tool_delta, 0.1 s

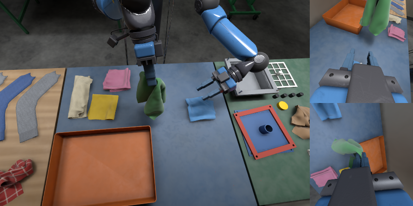R 11 382 237, 20 86 -48, -1 -49 -87, 6. L 234 523 272, -78 54 -32, -34 7 94, 41. Base. Camera 704, 5 92 39, 100 -6 0

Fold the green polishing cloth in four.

R491506476493505499500 L513515511503508496497 B500500500
